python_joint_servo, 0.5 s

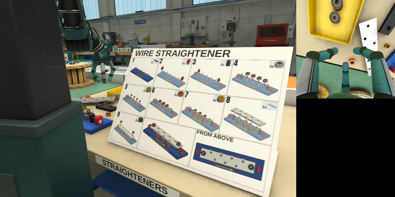R joints -25 36 67 -34 -82 -122, 586 164 100, 0 -1 -100, -82 57 -1, 47, tips 0 -32 152, 28 16 152, -28 16 153. Torso joints 786. Base. Camera -370 -317 295, 93 24 -28, 24 -97 -5
arm.servo_j([-0.431, 0.632, 1.167, -0.599, -1.424, -2.135])
arm.gripper.move(0.047)
arm.move_thumb(0.000, -0.032, 0.152)
arm.move_index(0.028, 0.016, 0.152)
arm.move_middle(-0.028, 0.016, 0.153)
torso.move(0.786)
base.move(0.000, 0.000, 0.000)

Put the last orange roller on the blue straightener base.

arm.servo_j([-0.594, 0.669, 1.009, -0.580, -1.281, -2.139])
arm.move_index(0.027, 0.016, 0.152)
